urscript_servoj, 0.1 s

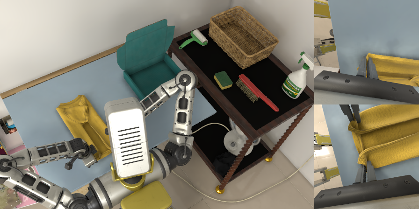R joints 136 32 -130 139 -74 39 -2, 286 -66 17, 6 29 -95, 100 2 7, 6. L joints 126 38 -119 140 -81 49 6, 281 64 18, 8 -29 -95, 100 2 7, 5. Torso joints 218. Base. Camera -394 256 1460, 45 -35 -82, -53 -85 7
servoj([2.3754, 0.5654, -2.2689, 2.4226, -1.2876, 0.6796, -0.0435]) # right
rq_move(242) # right
servoj([2.1983, 0.6588, -2.0783, 2.4447, -1.4197, 0.8589, 0.0993]) # left
rq_move(244) # left
set_torso([0.218])
set_base([0.000, 0.000, 0.0000])

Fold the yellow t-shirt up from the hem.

servoj([2.3683, 0.5667, -2.2727, 2.4151, -1.2879, 0.6817, -0.0520]) # right
rq_move(241) # right
servoj([2.1922, 0.6572, -2.0816, 2.4365, -1.4182, 0.8601, 0.0912]) # left
rq_move(242) # left
set_base([0.000, 0.000, 0.0002])
